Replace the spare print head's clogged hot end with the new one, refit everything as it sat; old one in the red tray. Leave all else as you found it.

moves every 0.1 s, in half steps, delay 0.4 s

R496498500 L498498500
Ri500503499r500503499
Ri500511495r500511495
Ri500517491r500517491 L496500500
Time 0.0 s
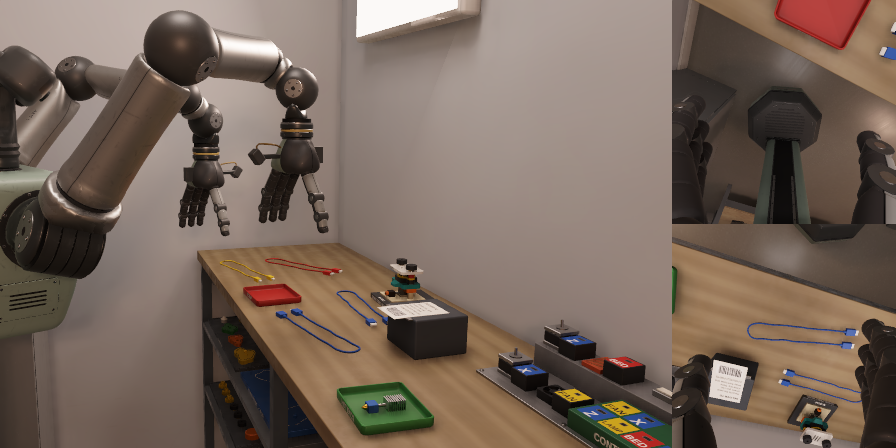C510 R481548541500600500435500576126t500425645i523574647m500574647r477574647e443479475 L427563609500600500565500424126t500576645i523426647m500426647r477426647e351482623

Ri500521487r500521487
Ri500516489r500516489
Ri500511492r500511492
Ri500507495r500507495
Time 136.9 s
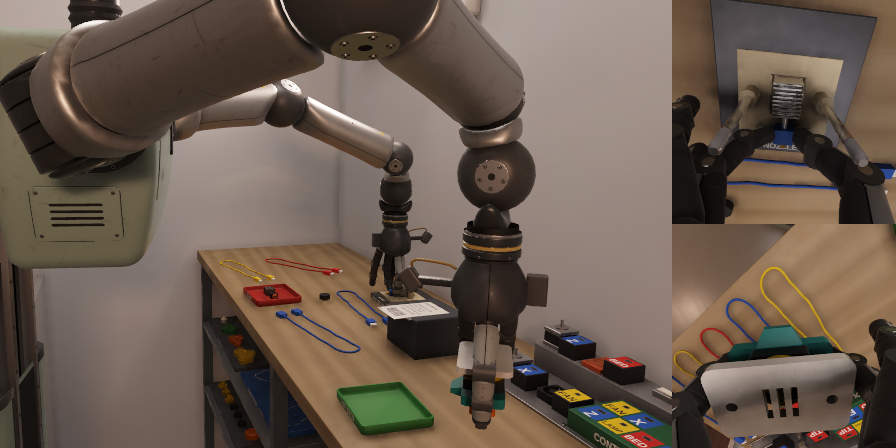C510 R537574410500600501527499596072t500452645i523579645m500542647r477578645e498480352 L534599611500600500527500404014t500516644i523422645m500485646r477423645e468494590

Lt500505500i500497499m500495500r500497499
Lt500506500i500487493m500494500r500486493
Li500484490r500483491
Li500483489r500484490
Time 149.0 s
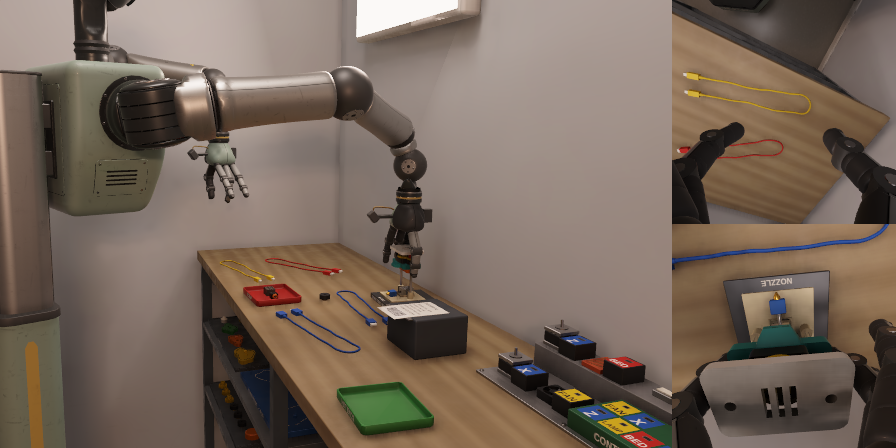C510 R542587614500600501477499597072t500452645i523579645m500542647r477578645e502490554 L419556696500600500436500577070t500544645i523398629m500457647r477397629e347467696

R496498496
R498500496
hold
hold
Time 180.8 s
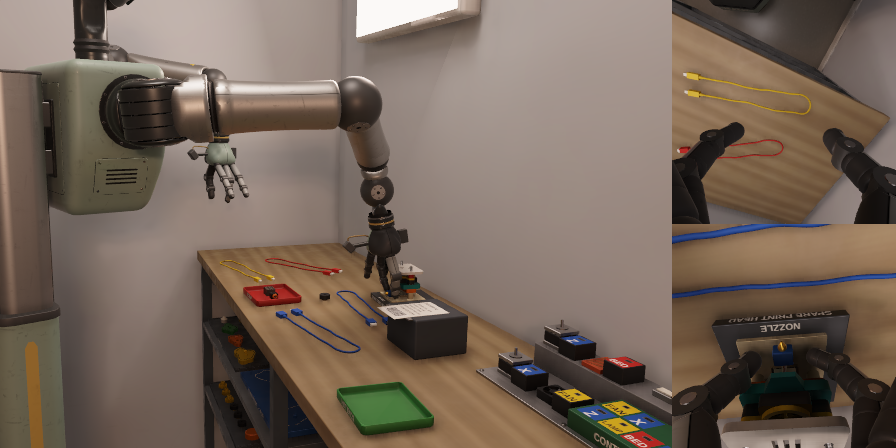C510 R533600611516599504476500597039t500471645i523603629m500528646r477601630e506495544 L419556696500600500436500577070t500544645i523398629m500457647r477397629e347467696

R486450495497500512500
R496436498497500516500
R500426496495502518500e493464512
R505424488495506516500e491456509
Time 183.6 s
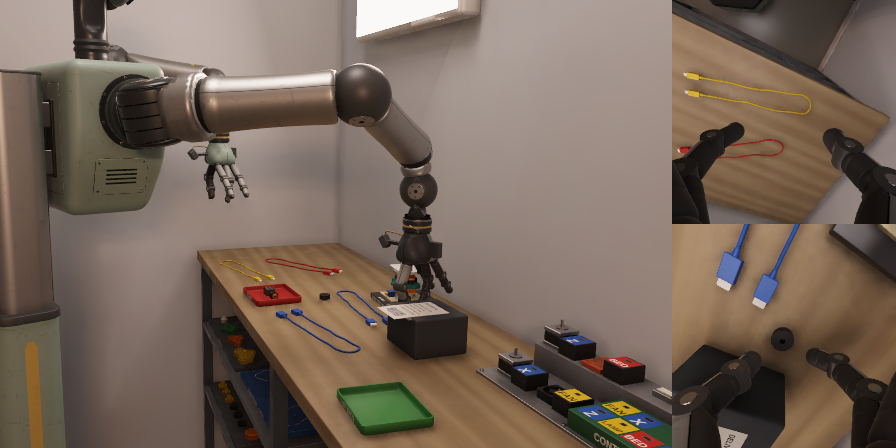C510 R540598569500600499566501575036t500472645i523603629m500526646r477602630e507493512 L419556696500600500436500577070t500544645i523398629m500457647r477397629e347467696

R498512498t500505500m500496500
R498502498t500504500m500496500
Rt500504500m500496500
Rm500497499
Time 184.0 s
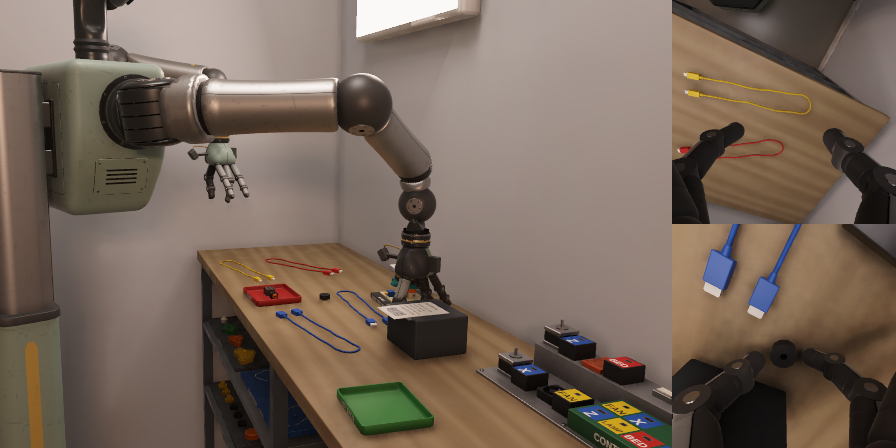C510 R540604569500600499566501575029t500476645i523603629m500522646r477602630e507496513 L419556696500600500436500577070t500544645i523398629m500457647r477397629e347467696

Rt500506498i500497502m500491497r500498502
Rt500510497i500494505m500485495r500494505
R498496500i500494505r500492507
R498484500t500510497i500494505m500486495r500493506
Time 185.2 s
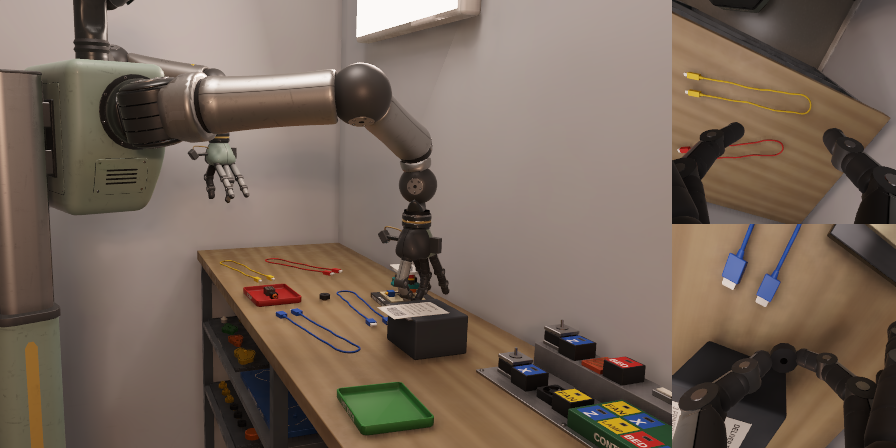C510 R540588569500600500566500575019t500481645i523589640m500517646r477589640e506490509 L419556696500600500436500577070t500544645i523398629m500457647r477397629e347467696

R499484518500448500500i500495502r500499500
R498494524498430500500i500496502
R498498530498414500500i500501499r500495502
R498498534500402500500e501482544
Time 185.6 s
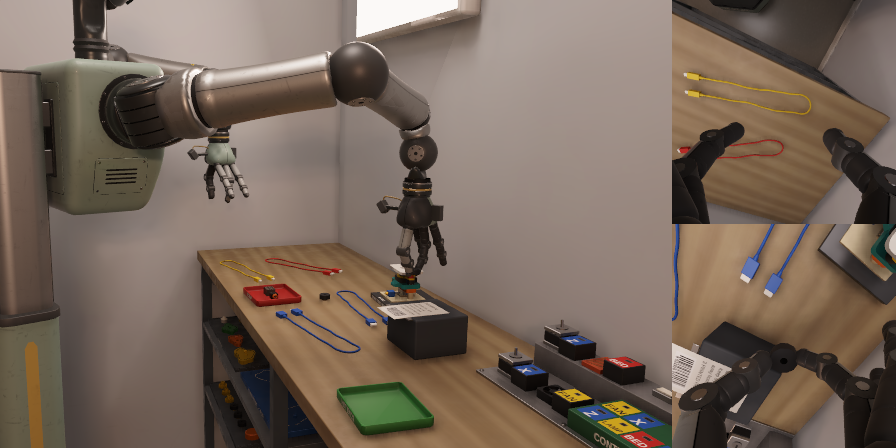C510 R540576571500600500554500584019t500481645i523588641m500517646r477585642e505483509 L419556696500600500436500577070t500544645i523398629m500457647r477397629e347467696

R496498536500396500500r500495502e499478546
R498498536500394500500r500496502e499484546
R497498538500390500500e499488550
R497498538502390500500e497484548
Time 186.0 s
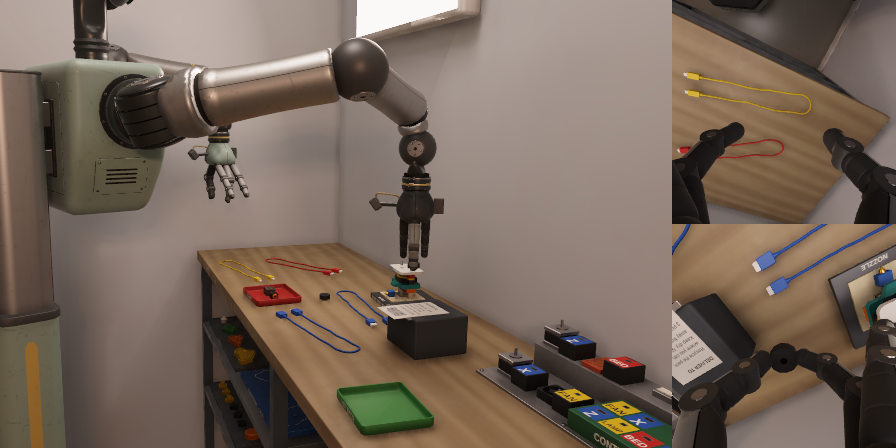C510 R540575577500600500495500600019t500481645i523582644m500517646r477581643e505481516 L419556696500600500436500577070t500544645i523398629m500457647r477397629e347467696

R498498536502394500500e497492544
R498498536500394498500e497498540
R498500536500394498500e499506542
R498498536500394500500e497504544
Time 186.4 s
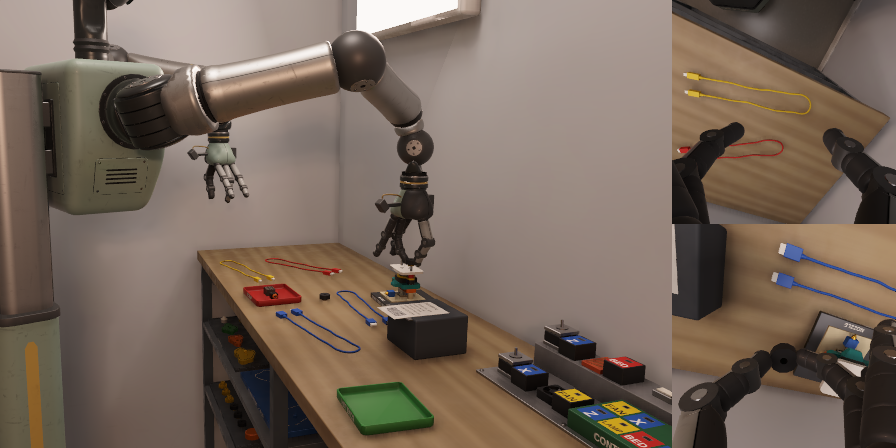C510 R540575585500600500425500566019t500481645i523584643m500517646r477578645e505477525 L419556696500600500436500577070t500544645i523398629m500457647r477397629e347467696

R498498536500394500500e497506544
R498498536502392500500e495504544
R498498536502392500500e495506544
R498498536500394498500e493504546
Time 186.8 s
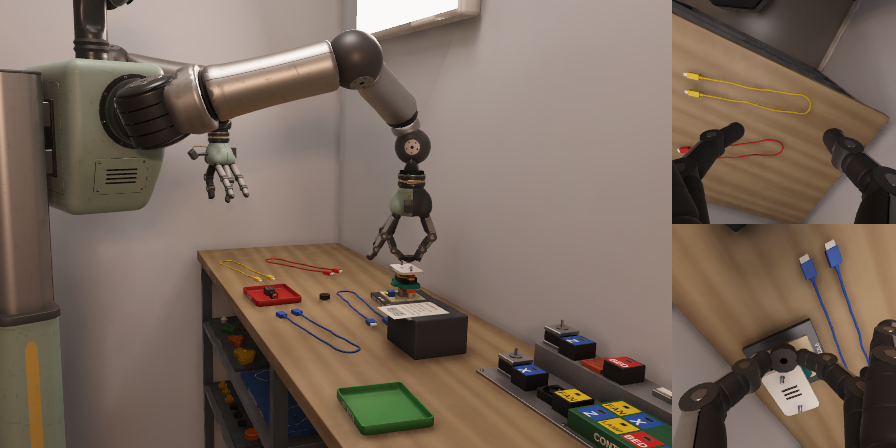C510 R540575593500600499400500493019t500481645i523584643m500517646r477577645e504476533 L419556696500600500436500577070t500544645i523398629m500457647r477397629e347467696

R498498536500392498500e493508546
R498500536500392500500e491510545
R498500536502390500500e491510545
R498498534502392500500e489508545
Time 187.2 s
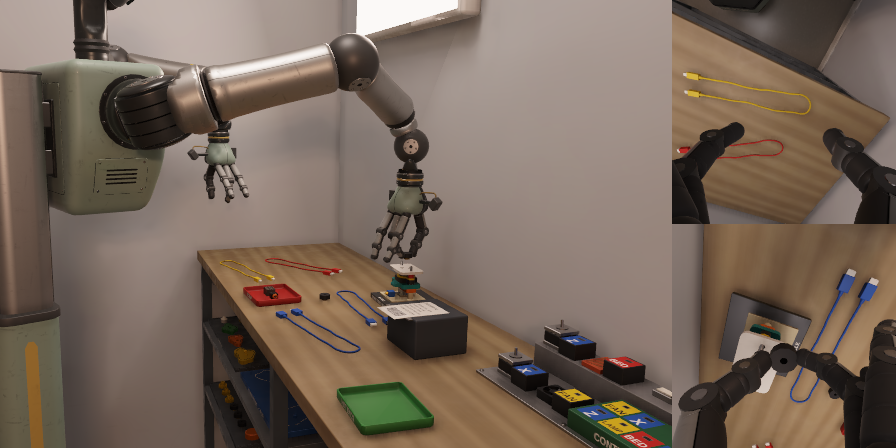C510 R540575602500600500436500423019t500481645i523584643m500517646r477577645e503477541 L419556696500600500436500577070t500544645i523398629m500457647r477397629e347467696

R498498534500394500500e487510545
R498498536500394498500e487514549
R498498536502396498500
R496498530502406500500
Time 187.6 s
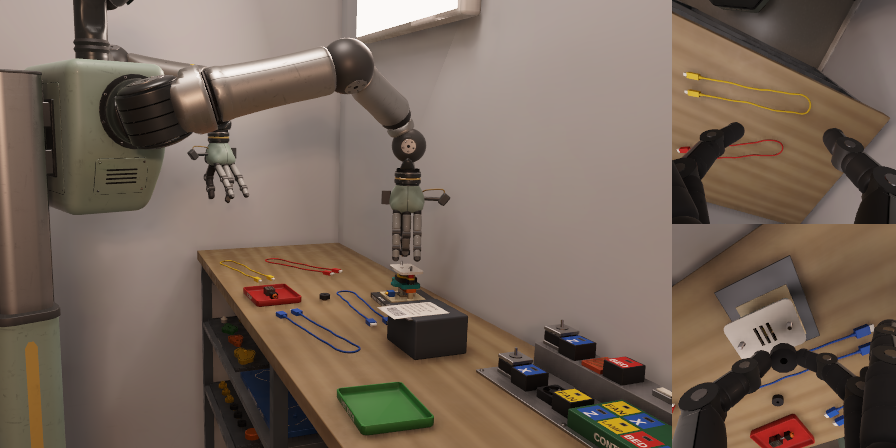C510 R540575610499600500511500401019t500481645i523584643m500517646r477577645e501478550 L419556696500600500436500577070t500544645i523398629m500457647r477397629e347467696

R498498524500420500500
R499498516500442500500
R497498510500464500500
R498498502500484498500
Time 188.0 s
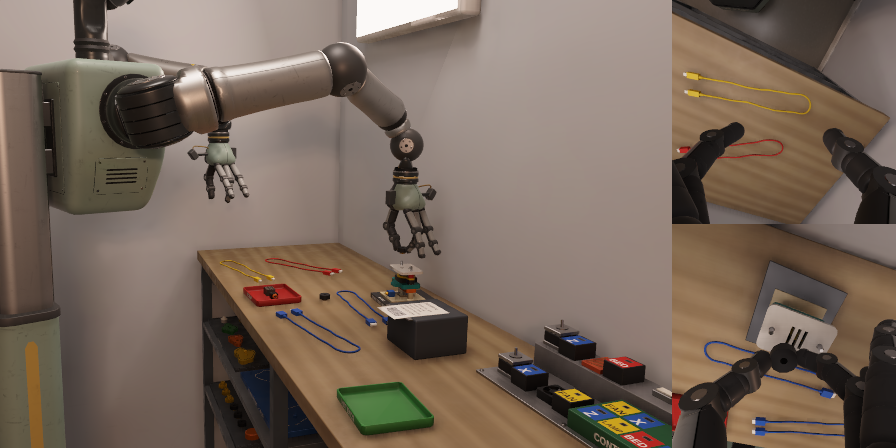C510 R540575618500600500576500436019t500481645i523584643m500517646r477577645e498478558 L419556696500600500436500577070t500544645i523398629m500457647r477397629e347467696

R498498498502494498500
hold
hold
hold
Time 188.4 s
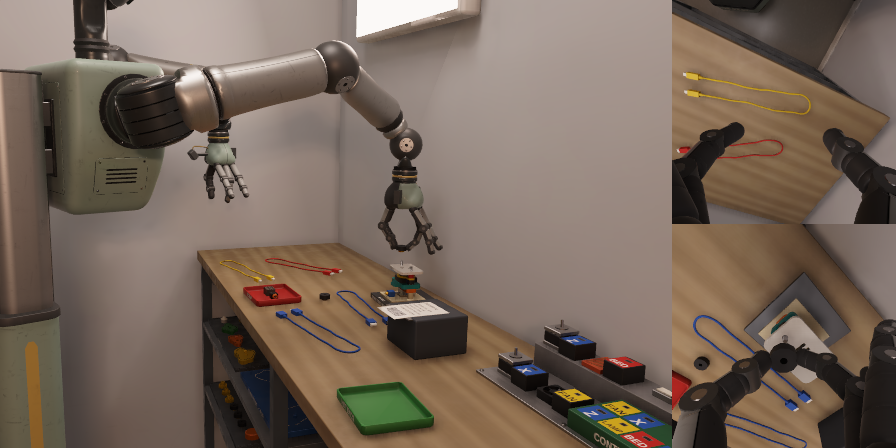C510 R540575621500600499592500462019t500481645i523584643m500517646r477577645e496477563 L419556697500600500436500577070t500544645i523398629m500457647r477397629e347467696

hold
hold
R498500496
hold
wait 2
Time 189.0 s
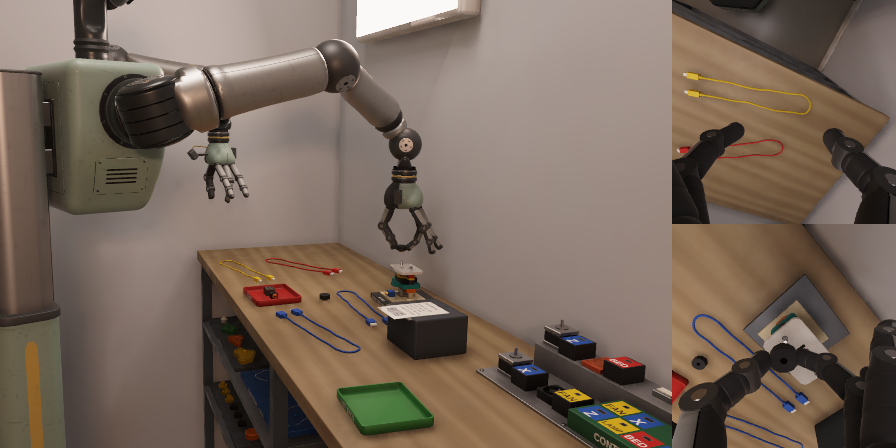C510 R540575621500600500593500462019t500481645i523584643m500517646r477577645e496477562 L419556696500600500436500577070t500544645i523398629m500457647r477397629e347467696

R498506496498504500500
R500514496498508500500
R500516498500508500500
R500514498502508500500
R500510496
R500504496500502500500
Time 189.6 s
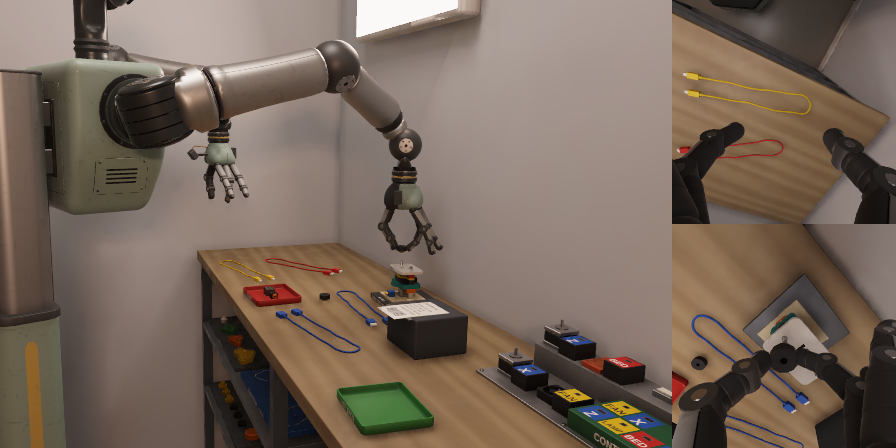C510 R540576620500600499592500460019t500481645i523584643m500517646r477577645e496478563 L419556696500600500436500577070t500544645i523398629m500457647r477397629e347467696

hold
hold
hold
hold
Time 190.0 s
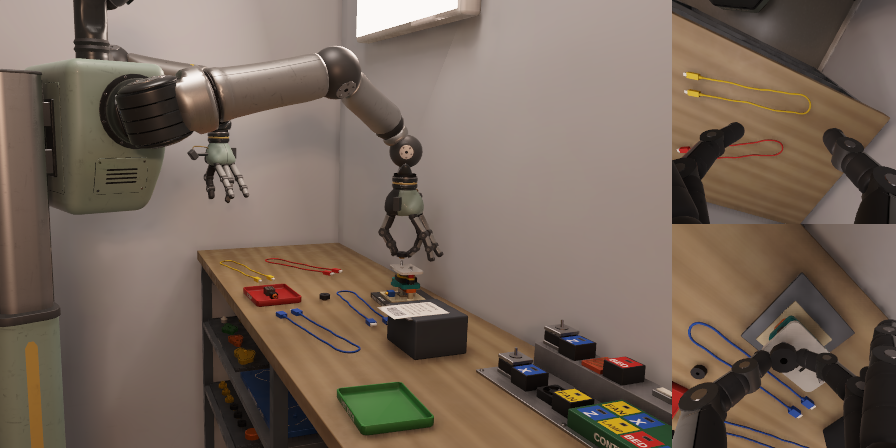C510 R541579620500600500590500456019t500481645i523584643m500517646r477577645e497480563 L419556696500600500436500577070t500544645i523398629m500457647r477397629e347467696

hold
R498502498
R498506498
R498508498
R498506496
R498506496
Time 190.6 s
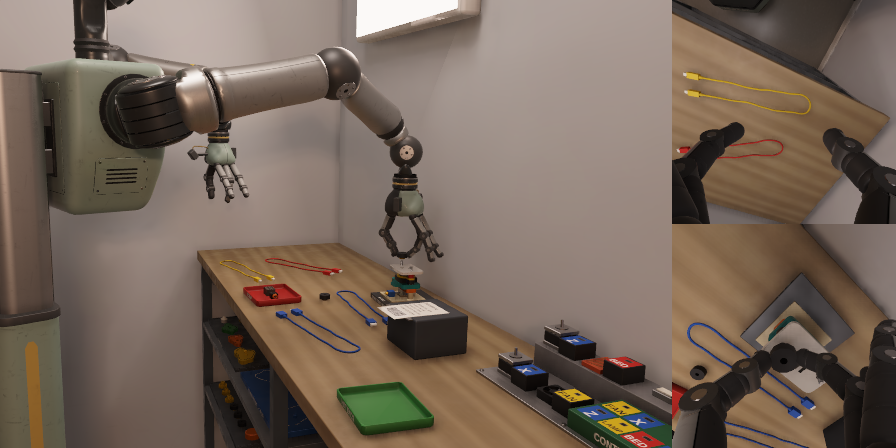C510 R541579621500600500590500456019t500481645i523584643m500517646r477577645e497480563 L419556696500600500436500577070t500544645i523398629m500457647r477397629e347467696

R498506496
R498506498
R498508498
R498508498
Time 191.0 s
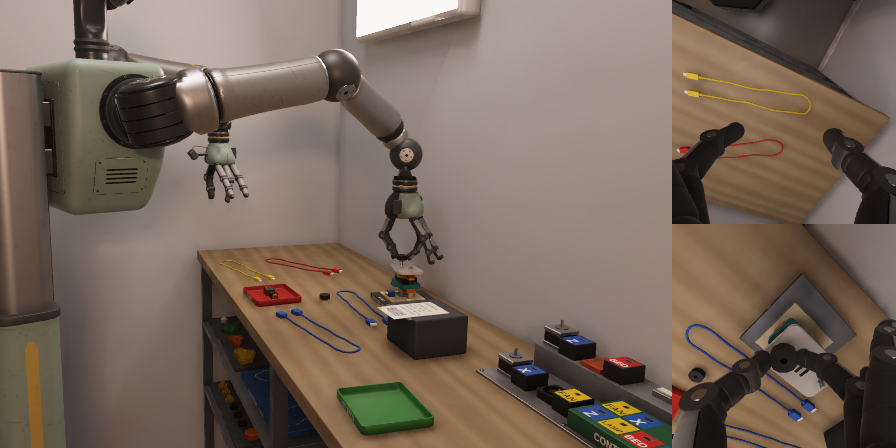C510 R541581621500600500590500456019t500481645i523584643m500517646r477577645e497481563 L419556696500600500436500577070t500544645i523398629m500457647r477397629e347467696

R498498498
hold
hold
hold
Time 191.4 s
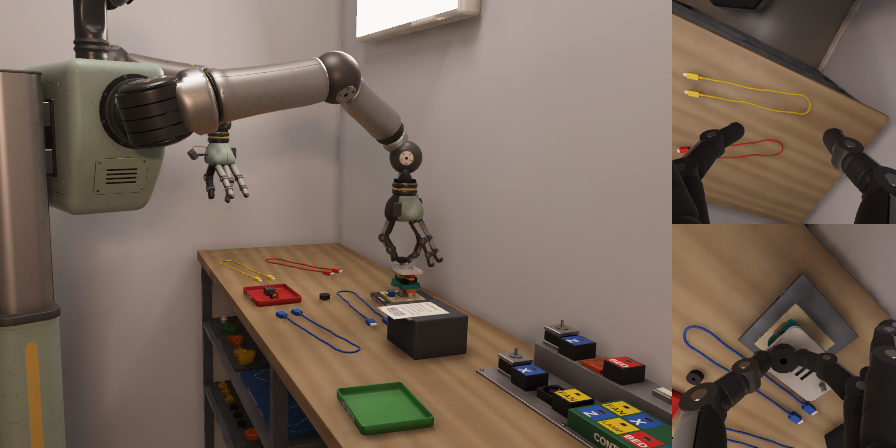C510 R540583621500600500590500456019t500481645i523584643m500517646r477577645e497482563 L419556696500600500436500577070t500544645i523398629m500457647r477397629e347467696

R498498496
hold
R498500496500510500500
R500500496500548500500
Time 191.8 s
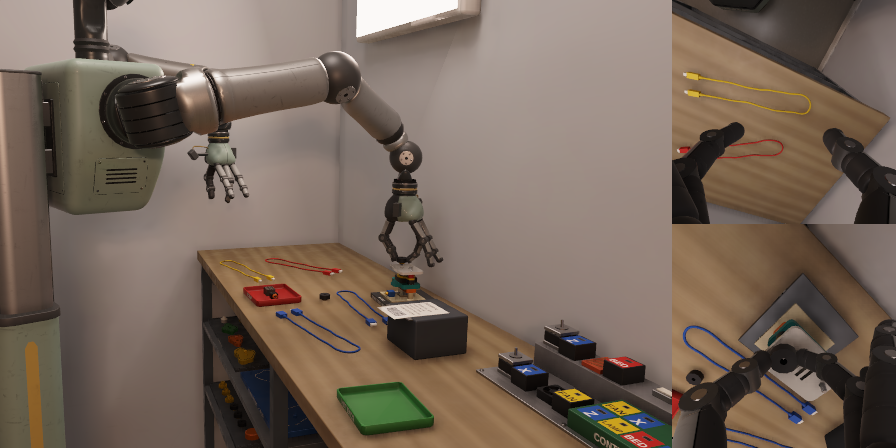C510 R540582621500600500590500456019t500481645i523584643m500517646r477577645e497482563 L419556696500600500436500577070t500544645i523398629m500457647r477397629e347467696

R500498496500588500500
R500498496500606500500
R500500496500606500500
R500500496500608500500
R498498496500606500500
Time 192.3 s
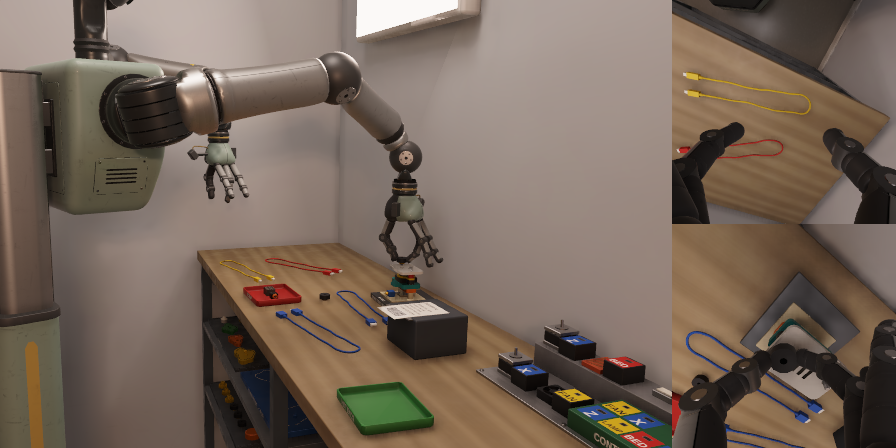C510 R540582621500600500576500436019t500480645i523584643m500517646r477577645e498484563 L419556696500600500436500577070t500544645i523398629m500457647r477397629e347467696

R498500496500604500500
R498500496500606500500e500512504
R498498496500606500500
R498498496500606500500e498502506
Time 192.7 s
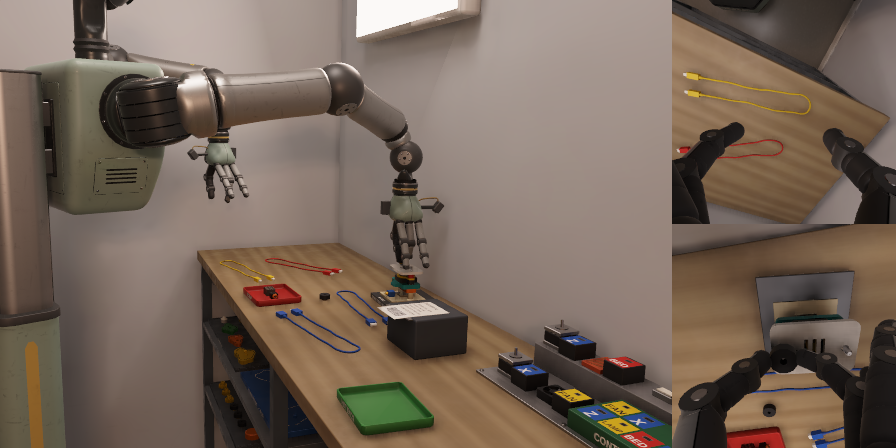C510 R541582620500600500507500400019t500480645i523584643m500517646r477577645e499489562 L419556696500600500436500577070t500544645i523398629m500457647r477397629e347467696

R498500496500606500500
R498498496500608500500e495500510
R498500496500606500500
R498500496500608500500e498502506
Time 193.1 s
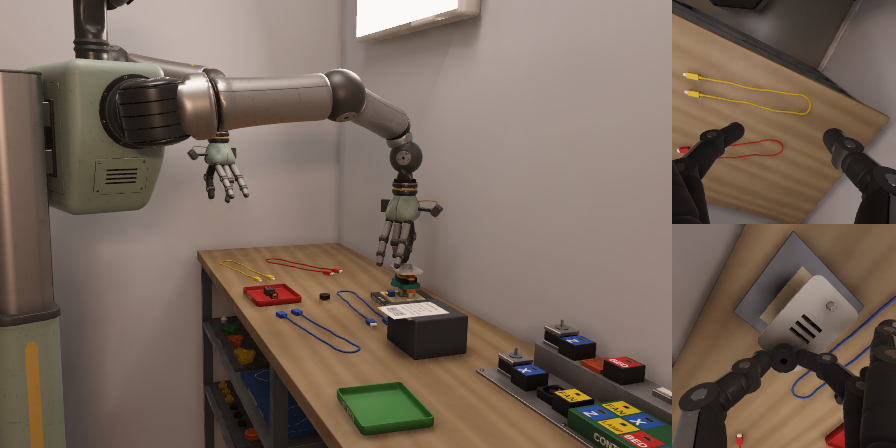C510 R540583620500600500434500425019t500481645i523584643m500517646r477577645e499491561 L419556696500600500436500577070t500544645i523398629m500457647r477397629e347467696

R498500496500608500500e495502510
R498498496500608500500e495500510
R498500496500606500500
R498500496500606500500e498502506
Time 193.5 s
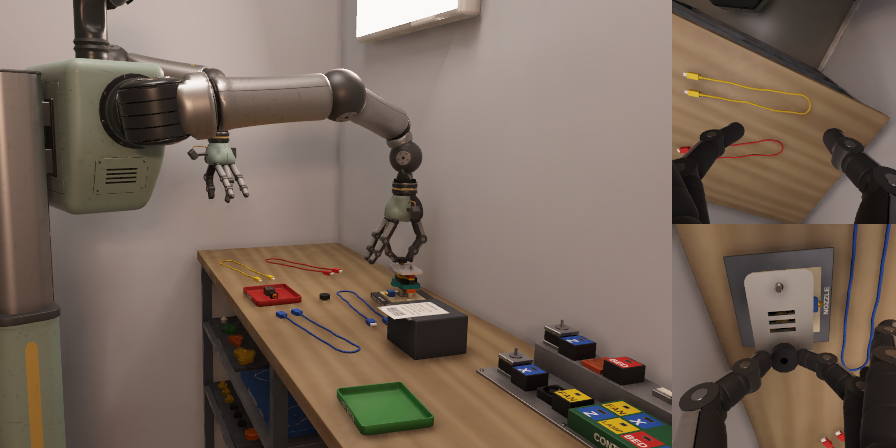C510 R540583620500600500400500495019t500481645i523584643m500517646r477577645e499491561 L419556696500600500436500577070t500544645i523398629m500457647r477397629e347467696

R498500496500608500500e495500510
R498498498500606500500e495500510
R498500498500608502500e495506512
R498500498500606502500t500507498i500503498m500489496
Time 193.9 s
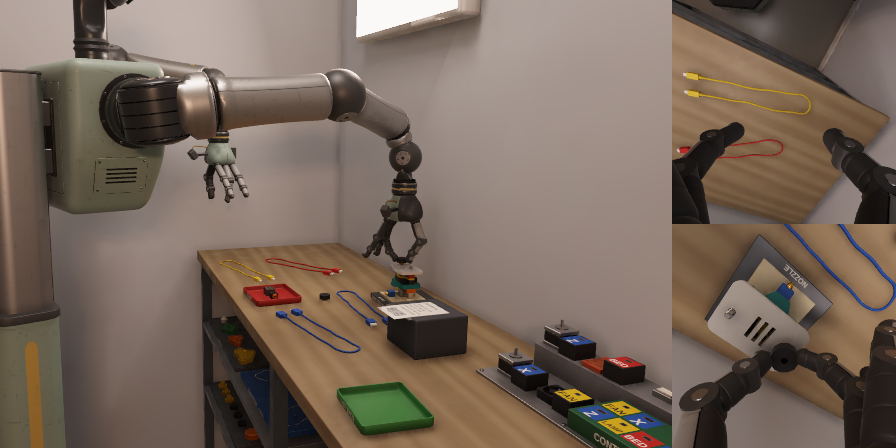C510 R540583620500600500427500568019t500481645i523584643m500517646r477577645e499491561 L419556697500600500436500577070t500544645i523398629m500457647r477397629e347467696

R498500498500608500500t500502499i500501499m500497499e497506508
R498500498500598500500t500499500i500501500m500501500e495500510
R498498498500560500500
R498500496500520500500t500499500m500501500
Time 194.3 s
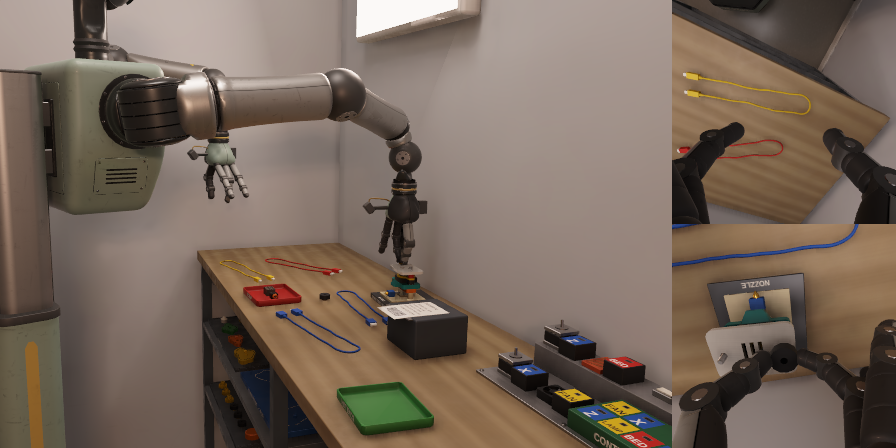C510 R540583620500600500498500600019t500481645i523584643m500517646r477577645e499491562 L419556696500600500436500577070t500544645i523398629m500457647r477397629e347467696

hold
Rt500497500i500504498m500503500r500505498
R498498498500496500500t500495500i500503498m500505500
R498498498500464500500t500496500i500503498m500503500r500505498
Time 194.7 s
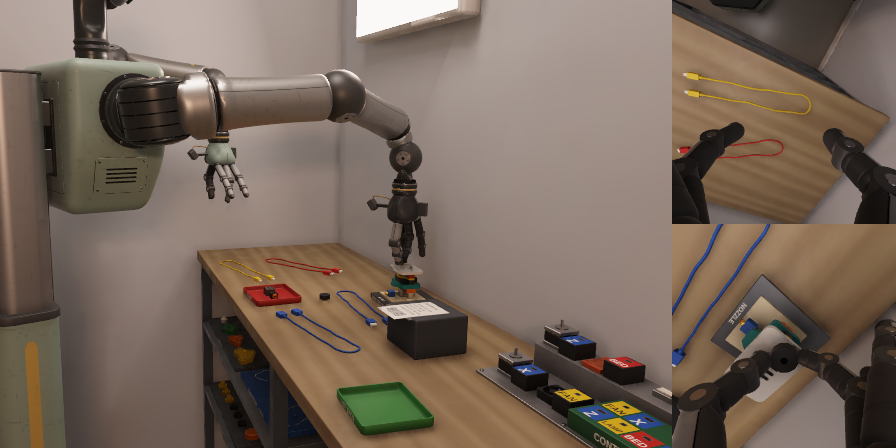C510 R540583620500600500551500586022t500479645i523584643m500519647r477577645e499491561 L419556696500600500436500577070t500544645i523398629m500457647r477397629e347467696

R498498498500422500500t500498500i500506496r500512493
R496498498500400500500i500513491r500515490e491478511
R496498496502392500500i500510493r500515489
R498496496502394500500r500511492
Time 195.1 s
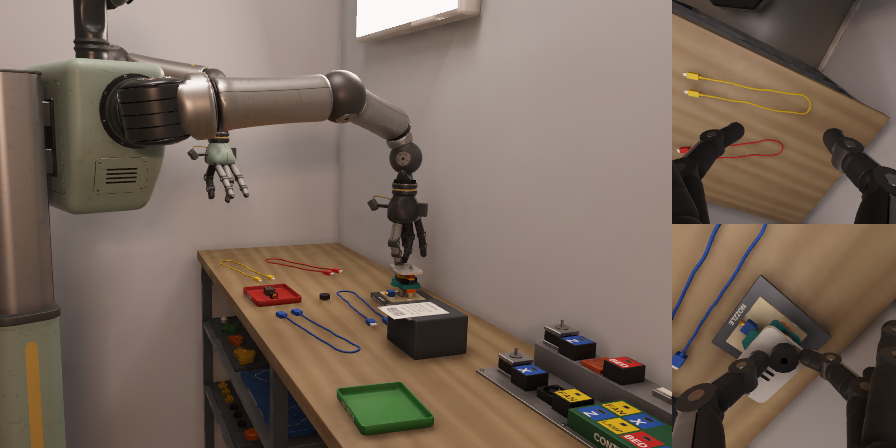C510 R540583620500600500548500588029t500476645i523586642m500523647r477581644e499491562 L419556696500600500436500577070t500544645i523398629m500457647r477397629e347467696

R500498496502392498500i500504497r500507495e495498510
R498500498500392498500i500504496r500504497e497510508
R498500496500396500500i500504496
R498498498500394500500i500504496e497508508
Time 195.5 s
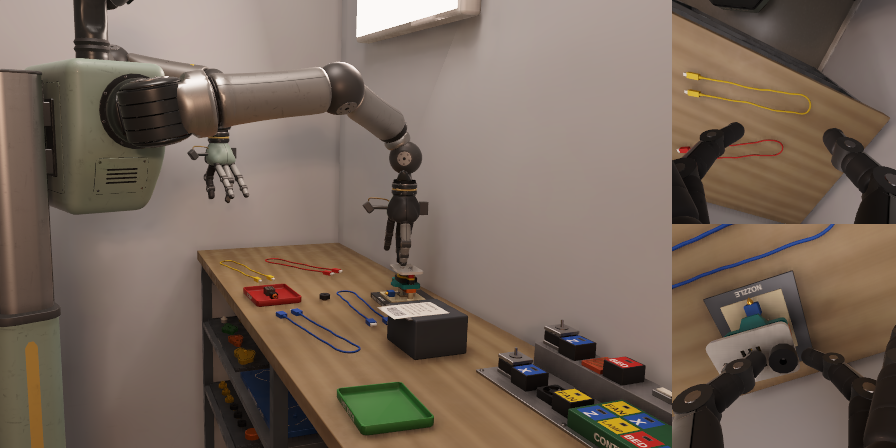C510 R540583620499600500477500597030t500475645i523595636m500523647r477597634e498485562 L419556696500600500436500577070t500544645i523398629m500457647r477397629e347467696

R498496498500394500500i500503498
R498500496500392500500e497508508
R498498496502392500500i500504497
R498500496500394500500i500504496e498506506
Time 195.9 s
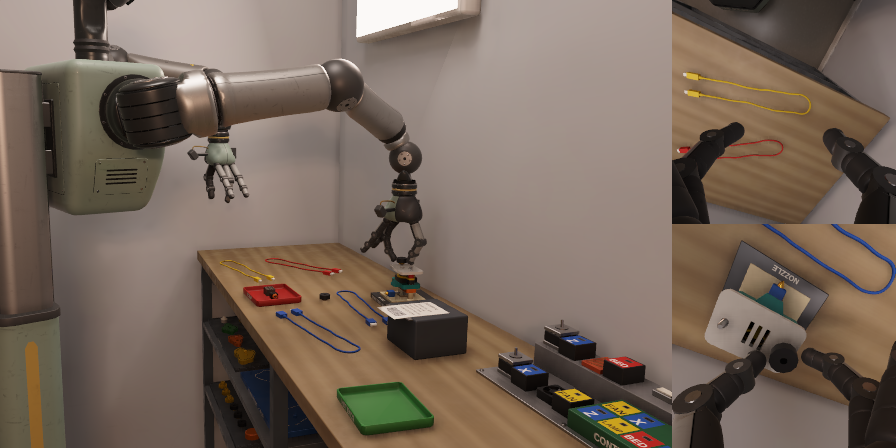C510 R540583620500600500414500551030t500475645i523597634m500523647r477602630e498486562 L419556696500600500436500577070t500544645i523398629m500457647r477397629e347467696

R498498496500394498500e497510510
R498498498500394500500i500503497e500514506
R498498498502392500500i500502498
R498500496500390500500e498504506
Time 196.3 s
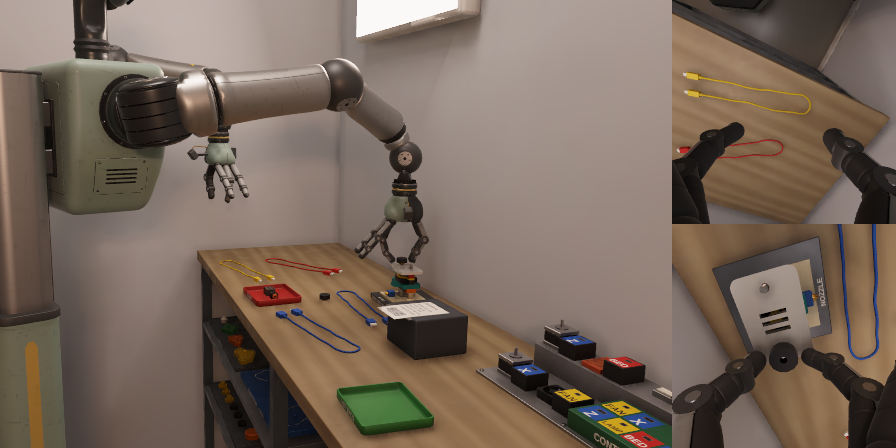C510 R540583620500600500404499474030t500475645i523600631m500523647r477602630e498485562 L419556696500600500436500577070t500544645i523398629m500457647r477397629e347467696

R498498496500394500500e497508508
R498498498500394500500e497508508
R498498498500392500500i500503498e498506506
R498500496500392500500
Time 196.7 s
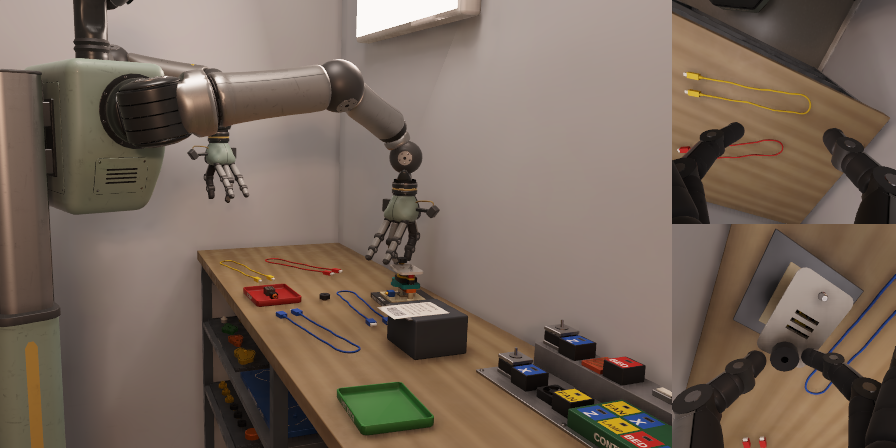C510 R540583620500600500452500412030t500475645i523599633m500523647r477602630e498486562 L419556696500600500436500577070t500544645i523398629m500457647r477397629e347467696

R498500496502394500500t500501500i500504496m500499500e498504506
R498498498502392500500t500505500i500503497m500495500
R498498496500396500500
R498496498500430500500t500505500m500495500
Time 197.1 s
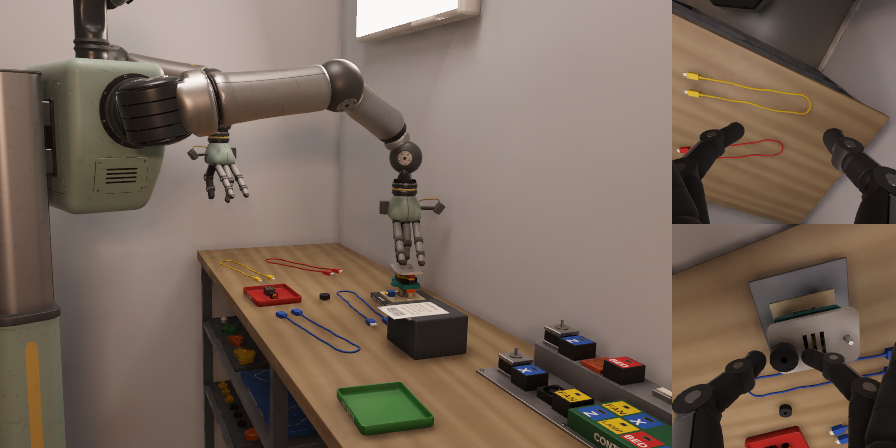C510 R540583620500600500529500404030t500475645i523599633m500523647r477602630e498485562 L419556696500600500436500577070t500544645i523398629m500457647r477397629e347467696

R498498498500470500500t500503499i500500501m500495499
Rt500506498i500496504m500491497r500498502
Rt500510496i500494505m500485494r500494505
R498498496502504500500i500492506m500485494r500492507
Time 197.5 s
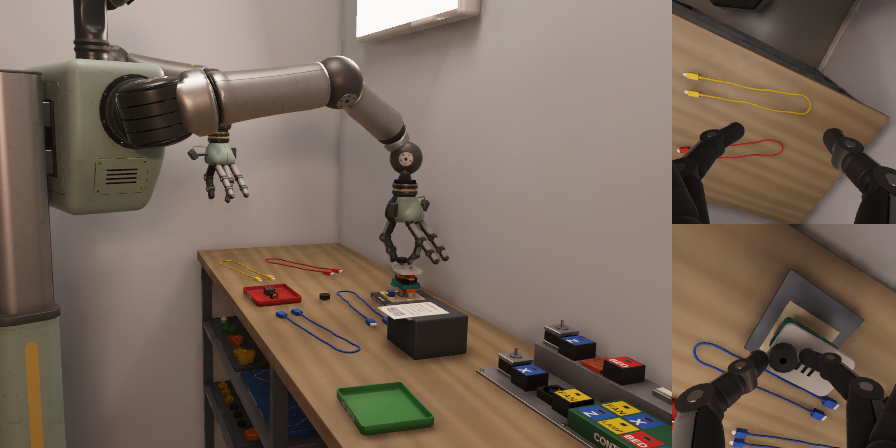C510 R540583620500600500587500450023t500478645i523602629m500519647r477602630e497483563 L419556696500600500436500577070t500544645i523398629m500457647r477397629e347467696

R498498496502536500500t500511496i500493505m500485494r500493506
R498498498500578500500i500493505r500494505
R498498498500600500500i500493504r500494504
R498498496500608500500t500510497i500493504
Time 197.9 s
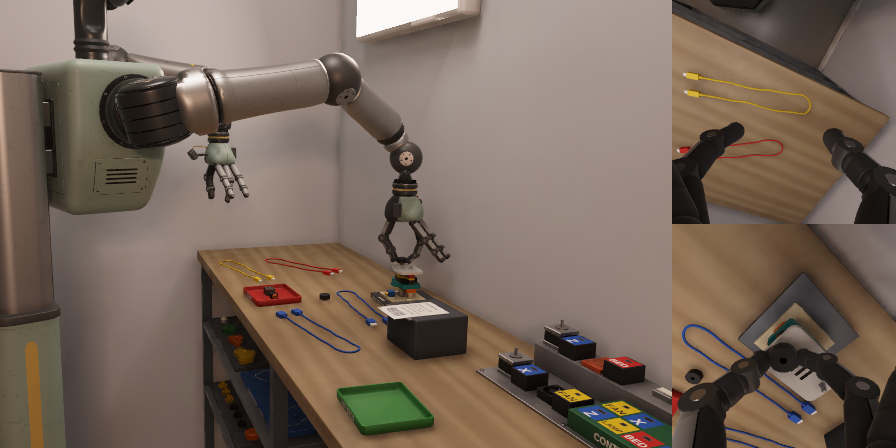C510 R540583620500600499590500456019t500480644i523598633m500517646r477599633e497483563 L419556696500600500436500577070t500544645i523398629m500457647r477397629e347467696

R498498498500608500500i500493504r500497502
R500496498500606500500i500493504r500495503
R498498498500606500500i500493504
R498498496500606500500i500494503m500484494e495512512
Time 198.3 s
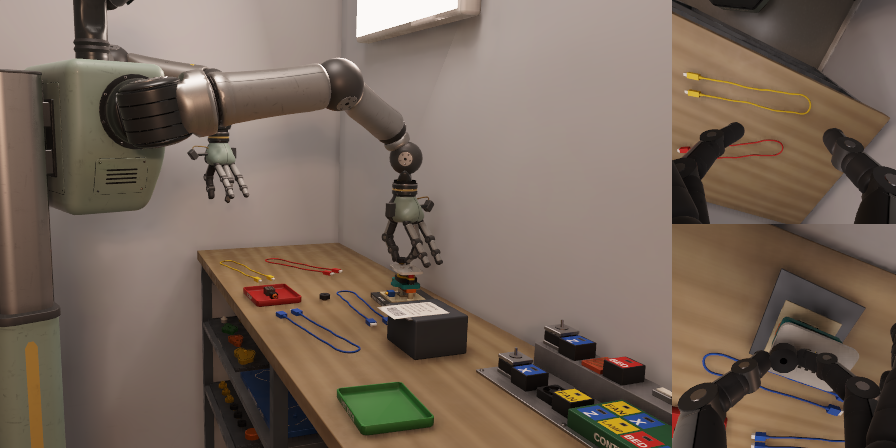C510 R540583620500600500551500414019t500480644i523589639m500517646r477590639e499487561 L419556696500600500436500577070t500544645i523398629m500457647r477397629e347467696

R500498496500608500500e493502514
R500498496500608500500r500498501e493500514
R498498496500608500500
R498498496500606500500e495510512
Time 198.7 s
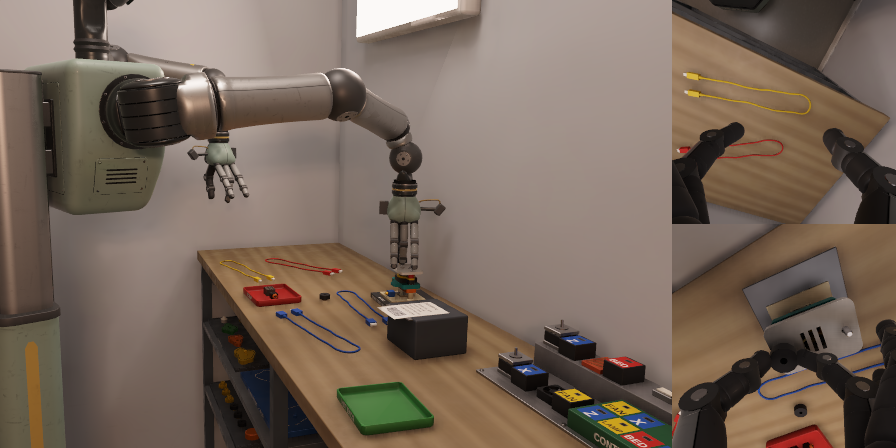C510 R540583620500600500474500403019t500481645i523581644m500517646r477586642e499491561 L419556696500600500436500577070t500544645i523398629m500457647r477397629e347467696

R500498496500606502500i500499500r500498501e495502512
R498498496500606500500e495500510
R498498496500608500500e498504506
R498498496500608500500r500498501e495504510
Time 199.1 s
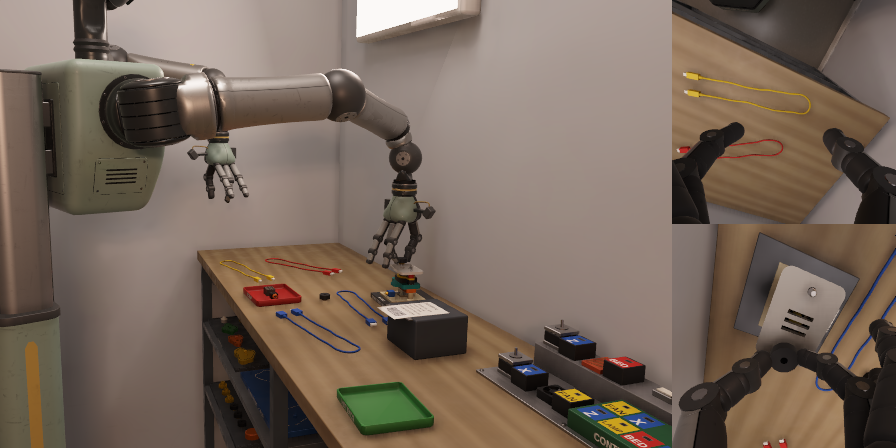C510 R540583620500600500412500452019t500481645i523579645m500517646r477584643e499491561 L419556697500600500436500577070t500544645i523398629m500457647r477397629e347467696

R498498496500608500500e495504510
R498498496500608500500e495504510
R498498496500608500500e495502510
R498498496500610500500
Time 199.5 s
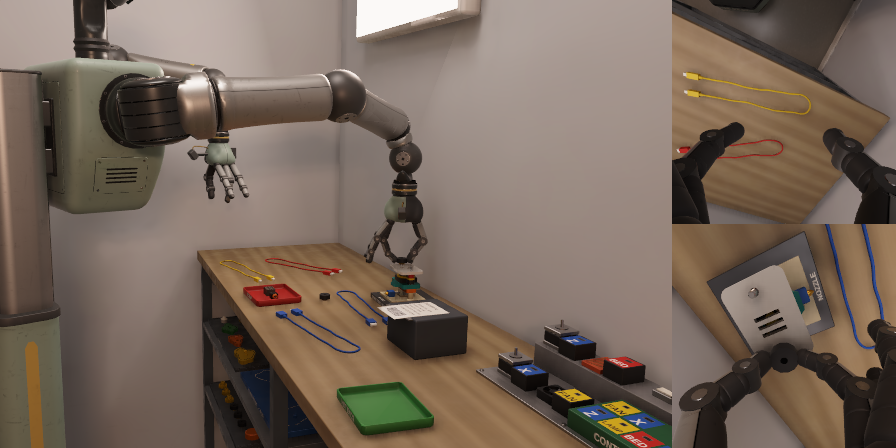C510 R540583620500600500404500528019t500481645i523577645m500518646r477582643e499491561 L419557696500600500436500577070t500544645i523398629m500457647r477397629e347467696

R498498496500606500500e497506508
R498498496500606502500t500508497m500486495r500499500e495498510
R498498496500606500500t500503499m500494498e495500510
R498498496500602500500t500499500m500500501r500501500
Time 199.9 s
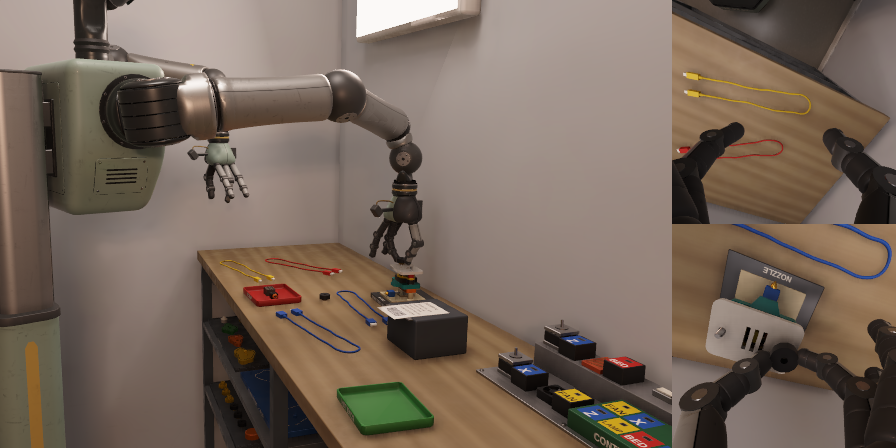C510 R540583620500600500454500589019t500481645i523577645m500517646r477581644e499491561 L419556696500600500436500577070t500544645i523398629m500457647r477397629e347467696

R498498496500572500500m500501500r500501500
R498498496500530500500t500499500
Rm500501499
Rt500498500i500502499m500502500r500501499
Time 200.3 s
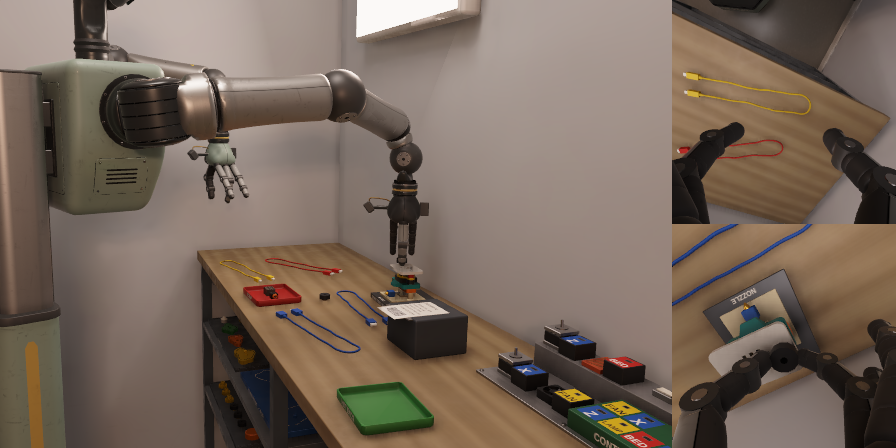C510 R540583620500600500531500595020t500480645i523577645m500518647r477580644e499491561 L419556697500600500436500577070t500544645i523398629m500457647r477397629e347467696

Rt500496500m500504500
Rm500503500
R498498498500494500500i500510495r500510494
R498500498500456500500i500516491r500514492e493490512
R498500498500416500500r500513491
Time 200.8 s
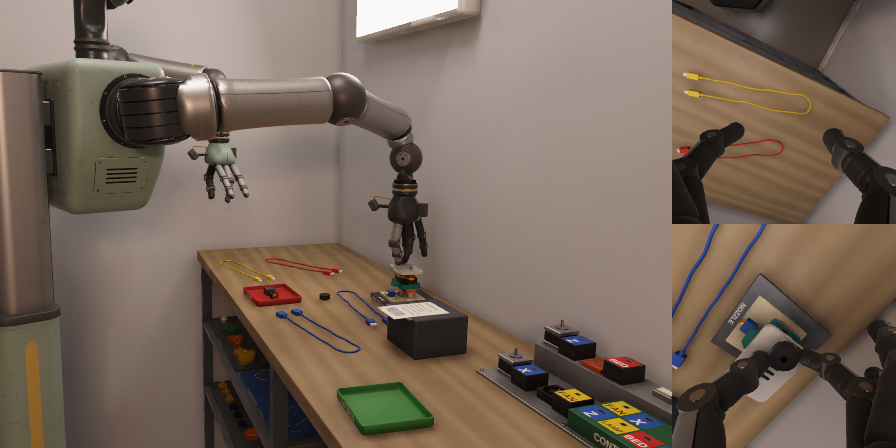C510 R540583620500600500551500586025t500478645i523578644m500521647r477581644e500492561 L419556696500600500436500577070t500544645i523398629m500457647r477397629e347467696

R498496496500398500500i500512492r500511492
R496496496502394500500i500509493r500508494
R498498498502394500500i500507494
R498500496500392500500r500502498
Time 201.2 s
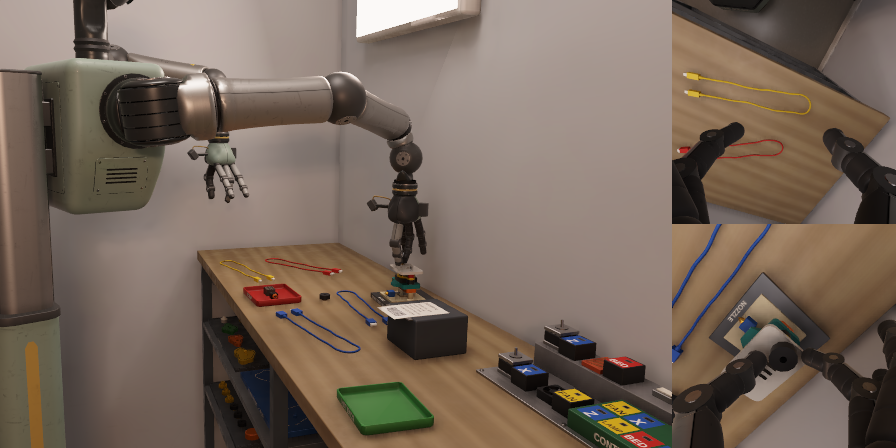C510 R540583620500600500531500595030t500475645i523590638m500523647r477592637e499490562 L419557696500600500436500577070t500544645i523398629m500457647r477397629e347467696

R498498498500392500500i500503498r500502498e495500510
R498498498500392500500e497508508
R498500496500392500500r500503497e497508508
R498500496500392498500e498504506
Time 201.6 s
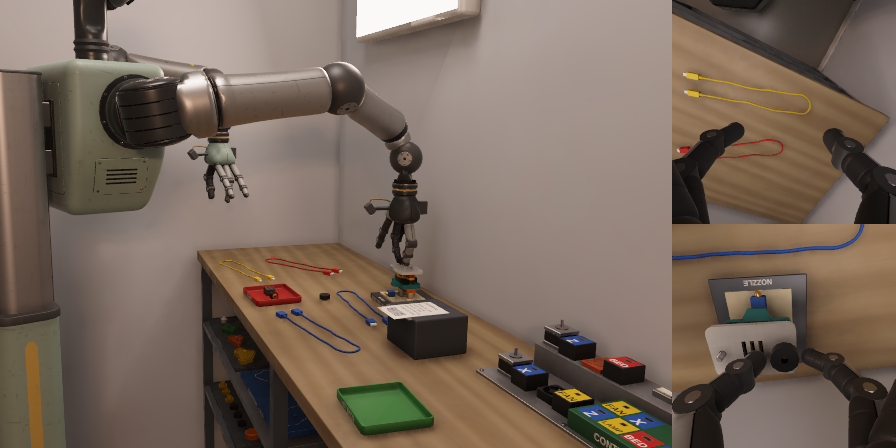C510 R540583620500600500455500589030t500475645i523600631m500523647r477601631e498486562 L419556696500600500436500577070t500544645i523398629m500457647r477397629e347467696

R498498496502396500500e498502506
R498498498502392500500e497506508
R498498498500392500500e497508508
R498500498500392500500
